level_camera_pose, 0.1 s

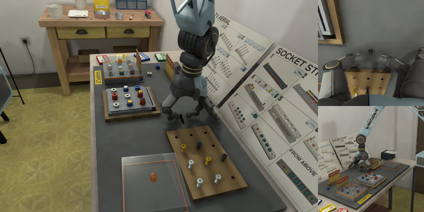R 117 455 528, 0 100 0, 96 0 27, 26, tips 0 -26 158, 30 125 157, 0 23 160, -30 117 164. Camera 483, 5 61 79, 100 -7 0
R529614382500600500596500527026t500500500i500500500m500500500r500500500

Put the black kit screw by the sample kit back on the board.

R529612383500600500596500527026r500505496
